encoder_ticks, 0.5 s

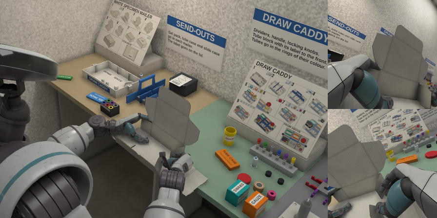R joints 33 25 -24 114 27 -47 72, 707 -29 902, 25 81 -53, 95 -30 -1, 28, tips 21 34 152, 30 83 154, 6 83 154. L joints 36 20 -4 84 106 -43 -31, 785 165 885, 25 -91 -34, -85 -4 -52, 59, tips 28 -20 153, 30 -100 155, 6 -99 154. Torso joints 487. Base. Camera -224 -779 1963, 63 54 -56, 69 -72 7
2428,2333,1775,3342,2358,1514,2871,28,21,34,152,30,83,154,6,83,154,2455,2274,2001,3006,3260,1564,1694,59,28,-20,153,30,-100,155,6,-99,154,487,0,0,2048

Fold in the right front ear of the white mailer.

2519,2405,1664,3285,2587,1582,2725,30,22,34,153,30,83,154,6,83,154,2454,2267,2004,2998,3263,1562,1677,64,22,-14,153,30,-98,155,6,-99,154,486,0,0,2048
